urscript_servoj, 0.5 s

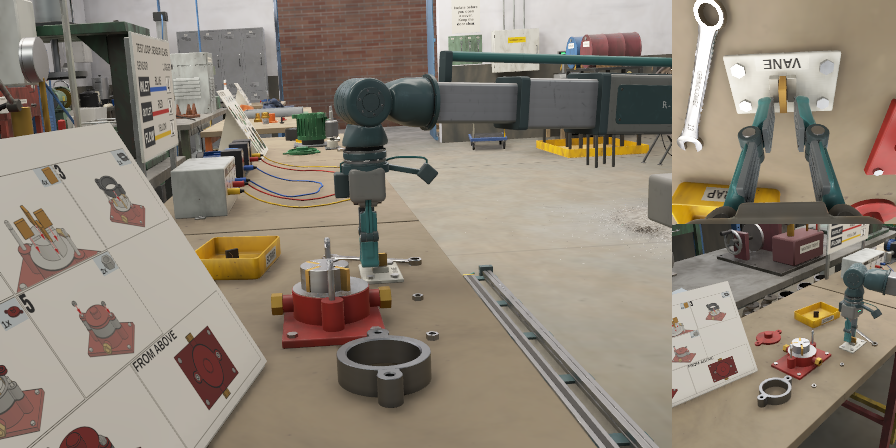R joints -14 94 115 115 0 -94 15, 720 161 33, 0 0 -100, 3 100 0, 18. Torso joints 522. Base. Camera 829 1253 302, -5 -98 -20, -100 7 -5
servoj([-0.2366, 1.6403, 0.115, 0.115, -0.0016, -1.6383, 0.2649])
rq_move(207)
set_torso([0.522])
set_base([0.000, 0.000, 0.0000])

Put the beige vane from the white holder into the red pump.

rq_move(255)
